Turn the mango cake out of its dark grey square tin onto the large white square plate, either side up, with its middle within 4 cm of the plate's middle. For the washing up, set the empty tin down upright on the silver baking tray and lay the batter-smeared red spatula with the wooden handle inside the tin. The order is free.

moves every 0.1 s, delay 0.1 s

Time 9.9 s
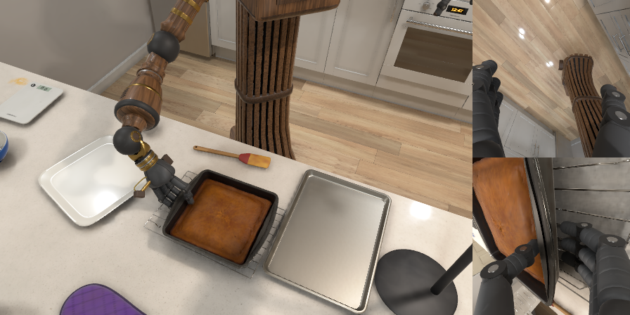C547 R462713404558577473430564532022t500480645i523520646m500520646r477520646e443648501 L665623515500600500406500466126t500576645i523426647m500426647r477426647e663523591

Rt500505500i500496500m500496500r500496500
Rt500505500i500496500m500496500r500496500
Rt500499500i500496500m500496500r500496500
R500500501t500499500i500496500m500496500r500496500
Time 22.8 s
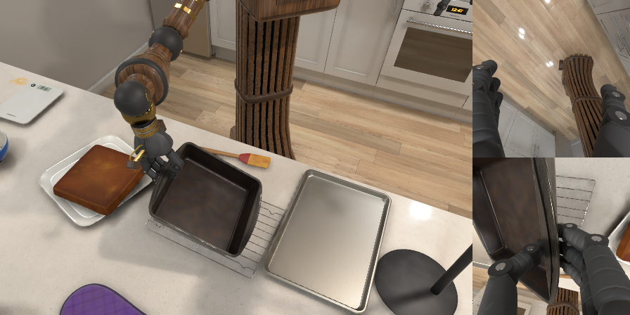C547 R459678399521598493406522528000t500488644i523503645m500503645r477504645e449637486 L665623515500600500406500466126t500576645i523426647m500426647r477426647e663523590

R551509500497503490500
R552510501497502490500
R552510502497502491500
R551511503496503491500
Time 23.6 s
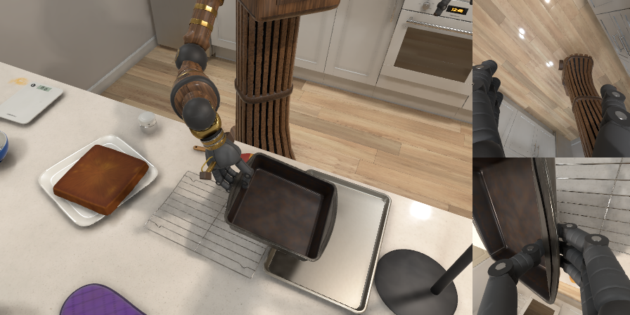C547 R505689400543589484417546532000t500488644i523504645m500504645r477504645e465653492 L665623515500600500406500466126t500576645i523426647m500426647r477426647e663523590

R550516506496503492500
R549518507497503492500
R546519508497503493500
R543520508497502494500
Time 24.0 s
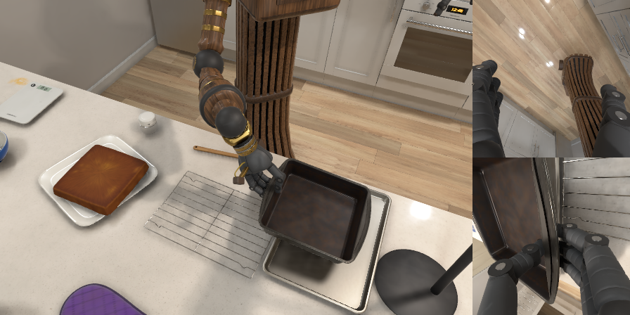C547 R527697402550584478423554534000t500488644i523504645m500504645r477504645e477661497 L665623515500600500406500466126t500576645i523426647m500426647r477426647e663523590

R536517506497502495500
R528513505498502496500
R515506504
R504501502
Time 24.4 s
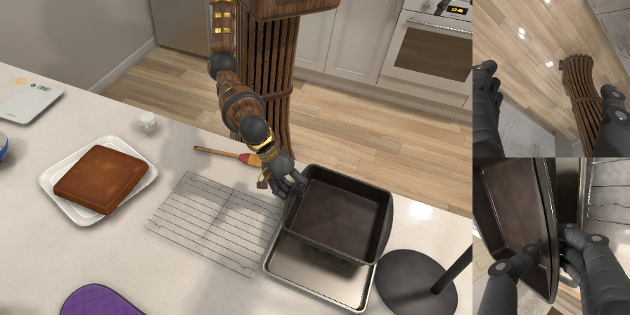C547 R542705404553581475427559535000t500488644i523504645m500504645r477504645e488665501 L665623515500600500406500466126t500576645i523426647m500426647r477426647e663523590

R499498500499500498500
R499498501499500497500
hold
hold
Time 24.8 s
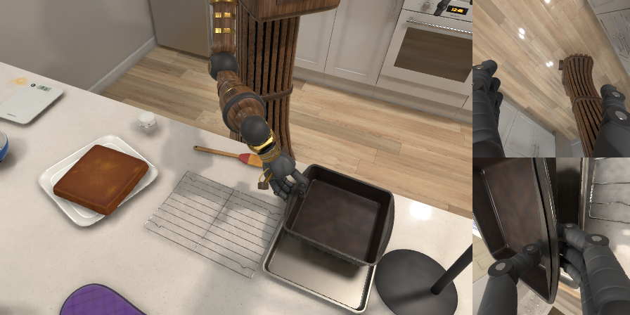C547 R542705404553581474428559535000t500488644i523504645m500504645r477504645e488666502 L665623515500600500406500466126t500576645i523426647m500426647r477426647e663523590

hold
Rt500531479r500488494
R500497501498500498500
hold
hold
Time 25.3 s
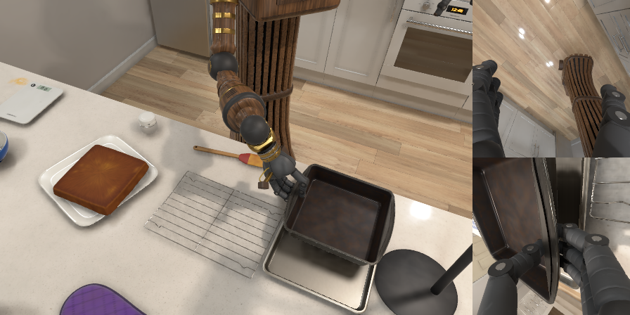C547 R543705404554580474428560535000t500488644i523504645m500504645r477504645e488666502 L665623515500600500406500466126t500576645i523426647m500426647r477426647e663523590

R499507501499500496500
R499516501498500494500
R499517501
R499512500498500497500
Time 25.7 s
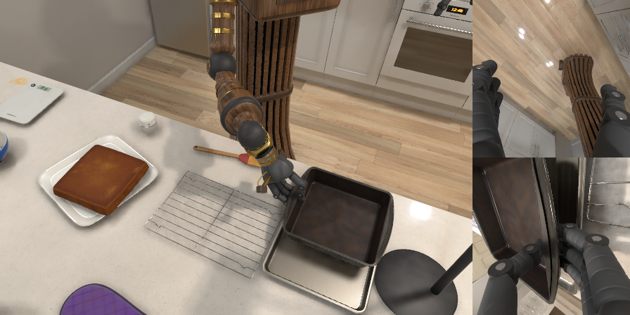C547 R542710405557578473430563534000t500488644i523504645m500504645r477504645e487666503 L665623515500600500406500466126t500576645i523426647m500426647r477426647e663523590

R500510501
R500509502
R500504501
hold
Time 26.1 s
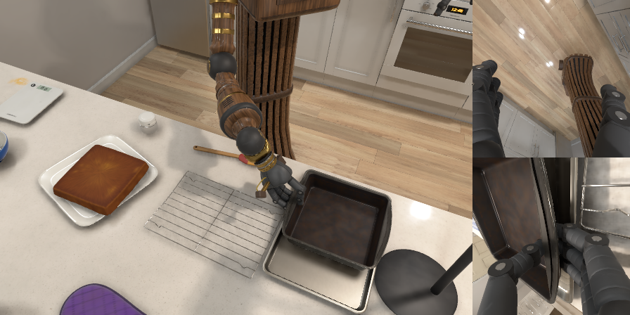C547 R542714404558577472431564533000t500488644i523503645m500504645r477504645e487667504 L665623515500600500406500466126t500576645i523426647m500426647r477426647e663523590

R500501501
hold
R500502501500500500500t500524486i500490496m500490496r500491497
R500501501t500509496i500497499m500496499r500497499
Rt500499500i500501500m500501500r500501500
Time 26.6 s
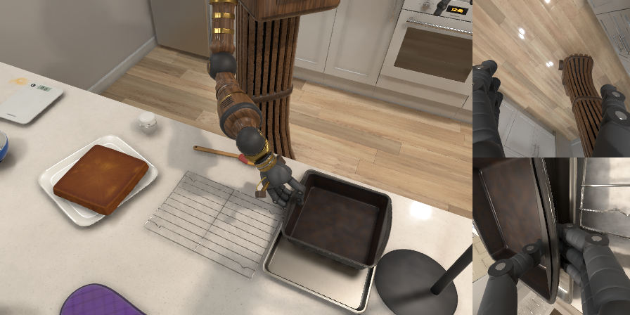C547 R542714404557577472431564533000t500488644i523503644m500504645r477504645e488667504 L665623515500600500406500466126t500576645i523426647m500426647r477426647e663523590

R499500501t500498500i500502500m500502500r500503500
R498499501t500498499i500504500m500504500r500504500
R498498501t500497499i500505500m500505500r500505500
R498497501t500488499i500516501m500517501r500515501
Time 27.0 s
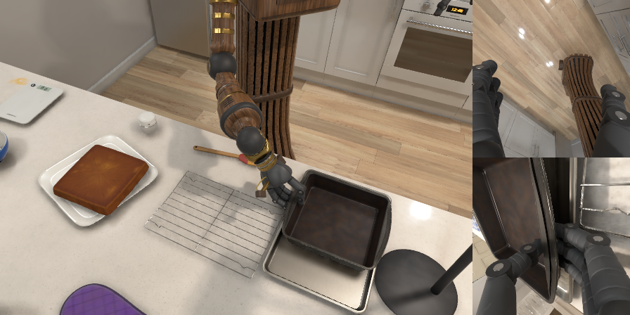C547 R542714405558577472431564533003t500484645i523505645m500505645r477506645e487667504 L665623515500600500406500466126t500576645i523426647m500426647r477426647e663523590

R498496501t500483500i500518502m500518502r500518502
R499496501t500486500i500516502m500516502
R499497500t500495500r500509501
R499497500t500501500m500504500
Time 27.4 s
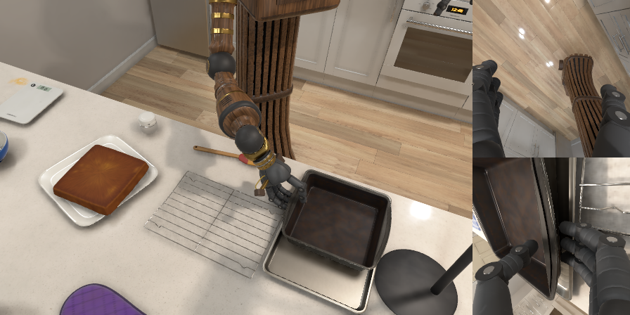C547 R542713405558577472431564533033t500471645i523521646m500522646r477522646e486667504 L665623515500600500406500466126t500576645i523426647m500426647r477426647e663523590

R499496501i500502500
R497495502
R490489505
R484480508
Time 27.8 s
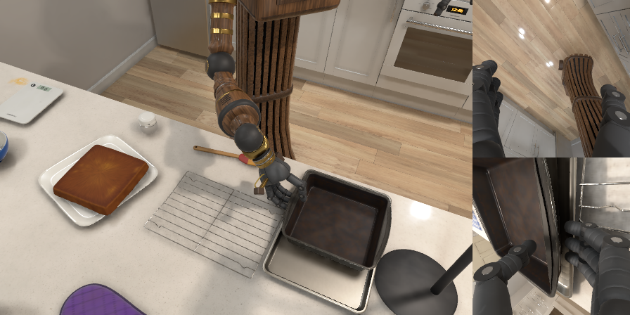C547 R541712405558577472431564533036t500472645i523525647m500526647r477525647e486667505 L665623515500600500406500466126t500576645i523426647m500426647r477426647e663523590

R483472508
R486467507
R490469505
R493476504
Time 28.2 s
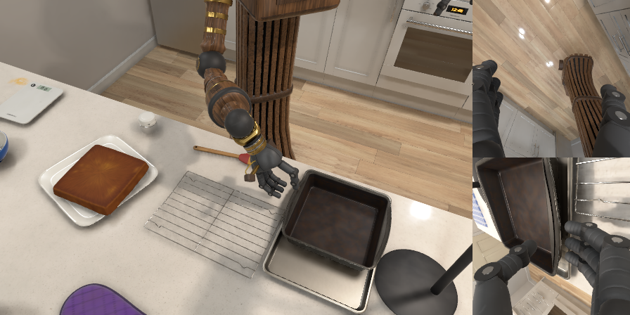C547 R534700409558577471431564533036t500472645i523526646m500526646r477525647e477667507 L665623515500600500406500466126t500576645i523426647m500426647r477426647e663523590

R497486502
hold
hold
hold
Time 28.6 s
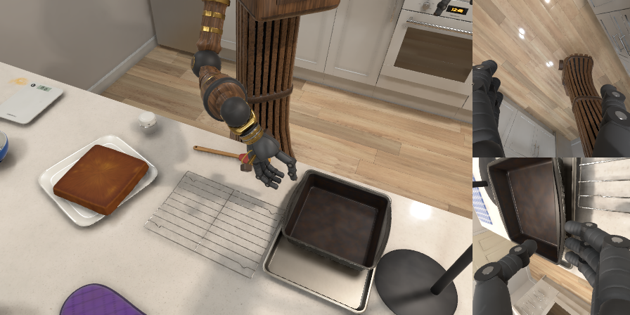C547 R533693410558577472431564533036t500472645i523526646m500526646r477525647e474666506 L665623515500600500406500466126t500576645i523426647m500426647r477426647e663523590

R499500500
Ri500501500m500501500r500501500
Rt500493503i500511502m500507502r500511502
Rt500478505i500533503m500523504r500537502
Rt500462503i500562492m500538502r500555495
Rt500462499i500558487m500540498r500562483
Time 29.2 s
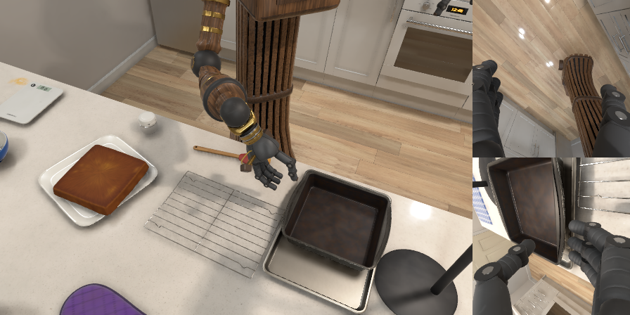C547 R532694409558577472431564533049t500466647i523536649m500533649r477537649e474666506 L665623515500600500406500466126t500576645i523426647m500426647r477426647e663523590

Rt500468496i500545480m500529496r500546480
Rt500481495i500522486r500521488
Ri500512491r500510492
Rt500496498r500505496
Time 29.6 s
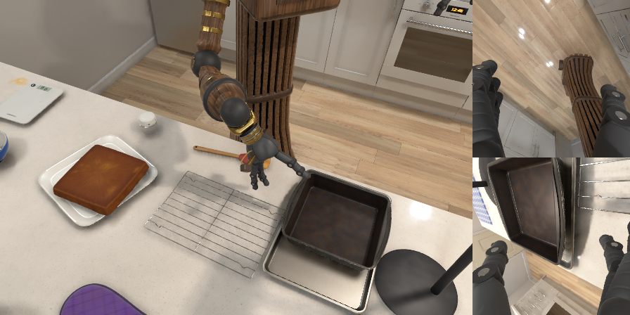C547 R532694409558577472431564533126t500428647i523597634m500572647r477598633e474666506 L665623515500600500406500466126t500576645i523426647m500426647r477426647e663523590

R499500502499499501500t500502499i500503498m500496500
R494501510493494507500t500511500m500488500
R489502519485489515500t500512500
R484503528480484520500t500511499m500490499
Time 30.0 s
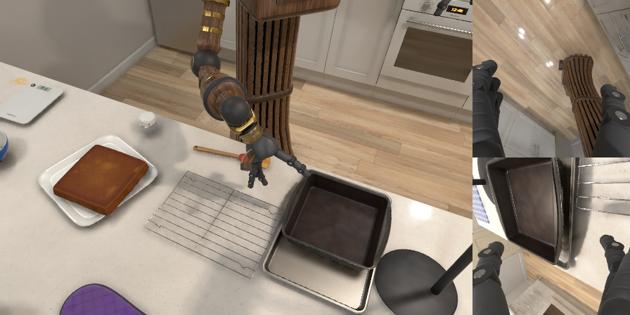C547 R531694411555578471427562527122t500429645i523603629m500569647r477603629e473667508 L665623515500600500406500466126t500576645i523426647m500426647r477426647e663523590

R480504534478479522500t500508499m500490499
R477504537479476523500t500506500m500489500
R475504538482474523500t500505500m500488500
R475505539485471522500t500506500m500488499
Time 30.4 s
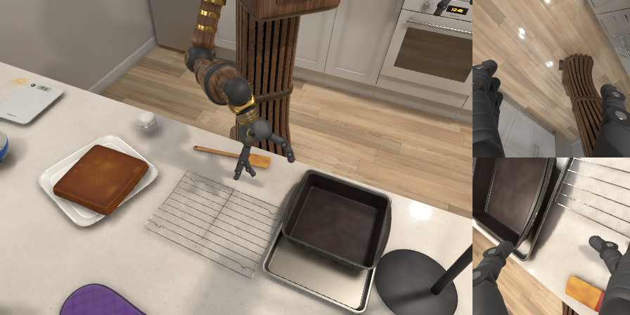C547 R522696425539582459408537485097t500440645i523602630m500555646r477603629e466672524 L665623515500600500406500466126t500576645i523426647m500426647r477426647e663523590

R475508539489468521500t500507500m500488495
R475512537493466519500t500508499m500488489
R476516536496465517500t500509499m500487485
R476522533499465514500t500509498m500489489
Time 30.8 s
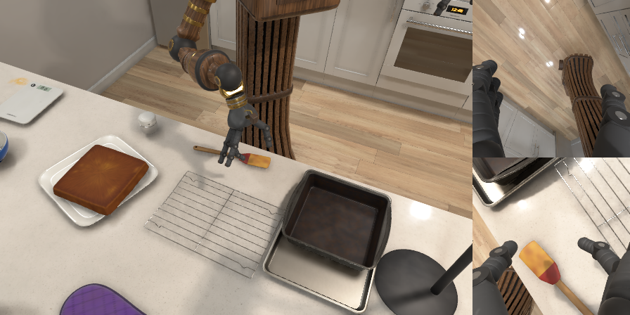C547 R511699442532586460421501439075t500447645i523602630m500540642r477603629e449668537 L665623515500600500406500466126t500576645i523426647m500426647r477426647e663523590

R476527529502465512500t500509495m500489494
R479526523504470509500t500510491m500492498
R483521517505477506500t500510488
R491511509503487503500t500512488
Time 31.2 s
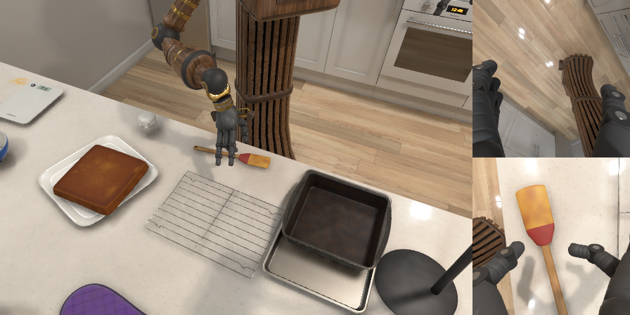C547 R501710455532592478461491408051t500458641i523602630m500526631r477603629e437661541 L665623515500600500406500466126t500576645i523426647m500426647r477426647e663523590

R497503504t500510492m500498500
Rt500508496m500499500
R500500500501500500500t500506499
Rt500496503m500496499
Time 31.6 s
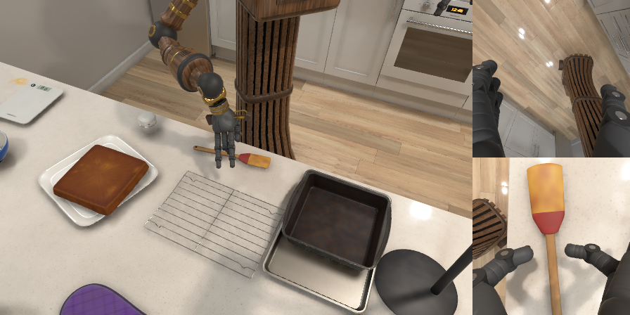C547 R499713458531594484473493404035t500470629i523602630m500523631r477603629e435659541 L665623515500600500406500466126t500576645i523426647m500426647r477426647e663523590

Rt500503501m500499500
Rt500503500m500501500
Rm500502500
hold
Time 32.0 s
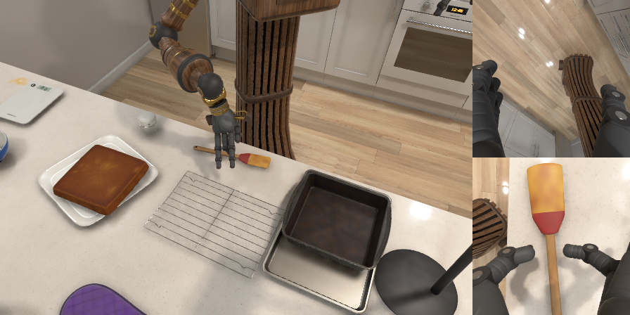C547 R499713458531594485473493404032t500471630i523602630m500521630r477603629e436660540 L665623515500600500406500466126t500576645i523426647m500426647r477426647e663523590

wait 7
R500500500
hold
hold
R501510500
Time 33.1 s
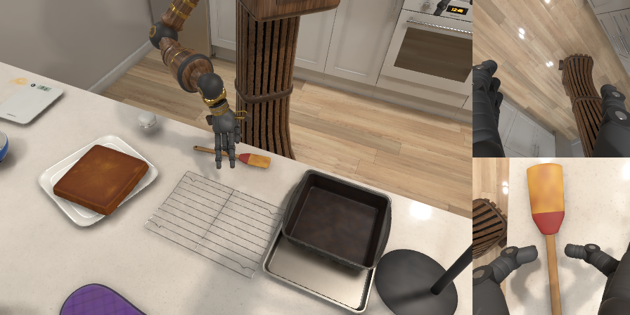C547 R499713458531594485473493404031t500475629i523602630m500523630r477603629e436660540 L665623515500600500406500466126t500576645i523426647m500426647r477426647e663523590

R501519499
R501519499
R501515500
R500514500
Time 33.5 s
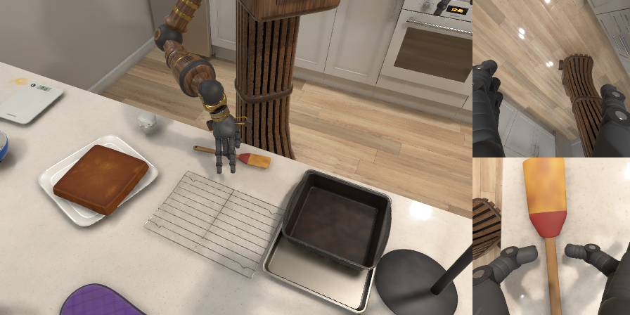C547 R499720458531594485473494404031t500475629i523602630m500523630r477603629e440663542 L665623515500600500406500466126t500576645i523426647m500426647r477426647e663523590

R500512500
R500507500
hold
hold
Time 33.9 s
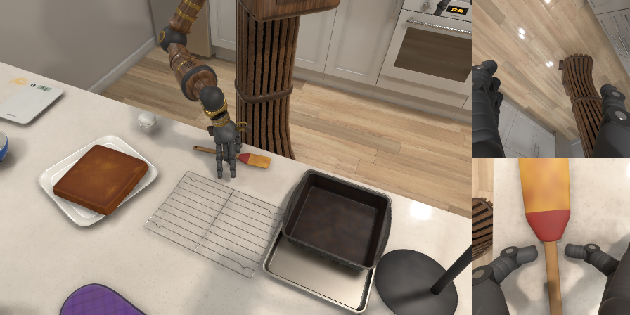C547 R499725457531594485473493404031t500475629i523602630m500523630r477603629e443665543 L665623515500600500406500466126t500576645i523426647m500426647r477426647e663523590

Rt500503500m500496500
Rt500504500m500495500
hold
Rt500504499m500495500
Rm500495500
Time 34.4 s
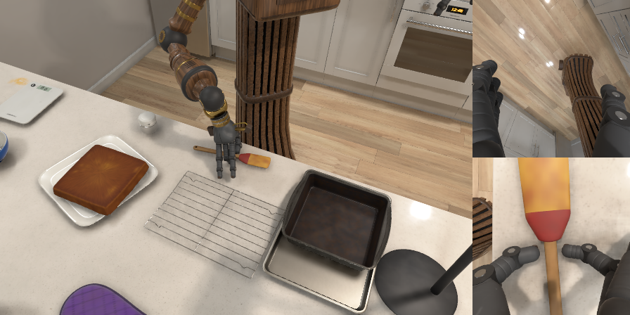C547 R499725457531594485473493404024t500478629i523602630m500519630r477603629e443665543 L665623515500600500406500466126t500576645i523426647m500426647r477426647e663523590

Rt500503499m500495500
Rt500503500m500495500
Rt500504500m500495500
Rt500504500m500495500
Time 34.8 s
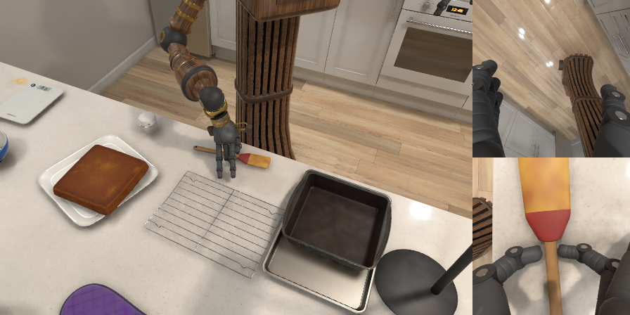C547 R499725457531594485473493404016t500481629i523602630m500514630r477603629e443665543 L665623515500600500406500466126t500576645i523426647m500426647r477426647e663523590

Rt500504500m500495500
Rt500502499m500496498r500499501
Rt500506496i500498502m500489493r500497503
Rt500510493i500495504m500483488r500494505
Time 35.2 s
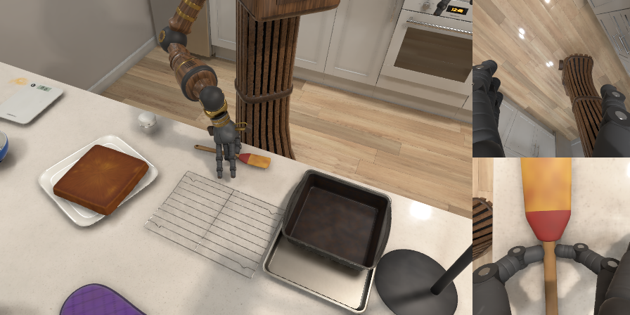C547 R499725458531594485473493404011t500483630i523602630m500511631r477603629e443665543 L665623515500600500406500466126t500576645i523426647m500426647r477426647e663523590

Rt500511492i500492506m500482487r500492506
Rt500512493i500493506m500480487r500493505
Ri500494505r500494505
Ri500493504r500493505
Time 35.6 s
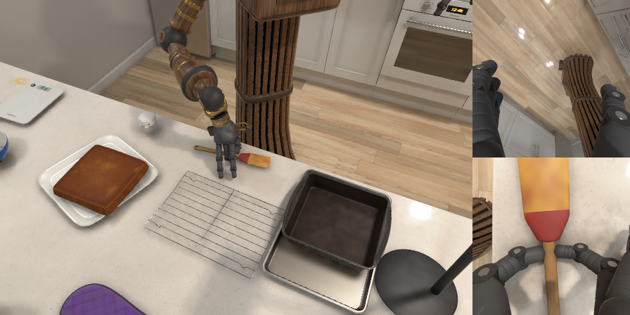C547 R499725457531594484473493404010t500484628i523595636m500511630r477597634e443665543 L665623515500600500406500466126t500576645i523426647m500426647r477426647e663523590

R500500501500500500500
hold
R500500501i500502499r500493505
R500496500
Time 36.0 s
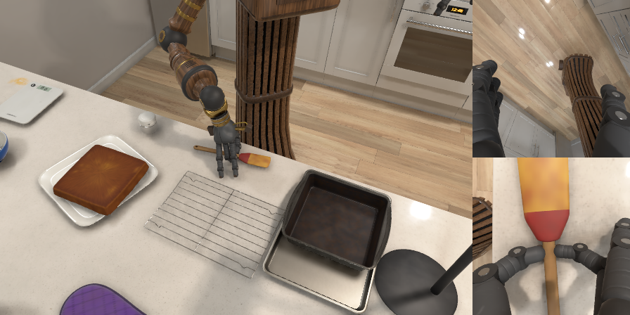C547 R499725458531594484473492404009t500484629i523585643m500511631r477595636e443665544 L665623515500600500406500466126t500576645i523426647m500426647r477426647e663523590

R500492500
R500487500m500480486r500493504
R500481500
R499476500r500496502
